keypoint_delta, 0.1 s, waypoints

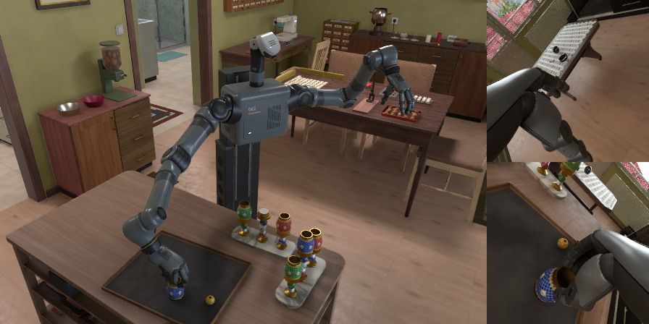R -208 941 894, 0 100 0, 93 0 -37, 33, tips 17 22 123, 26 72 125, 6 70 125, -13 40 65. L 653 571 1534, 0 100 0, -49 0 87, 96, tips 17 13 122, 29 -106 123, 6 -107 125, -18 -107 121. Camera 1020, 1 49 87, 100 -2 0

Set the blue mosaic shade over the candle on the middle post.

R503488502514500494486500505t500509498i500496499m500495498r500500497 L500500500501499500501499500
